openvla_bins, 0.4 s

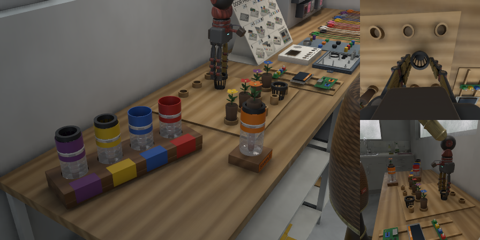R 154 -181 1485, 3 88 47, 53 -41 74, 55. Base. Camera 614, -3 -88 -47

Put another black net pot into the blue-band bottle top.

126 115 119 128 128 128 95 128 128 128
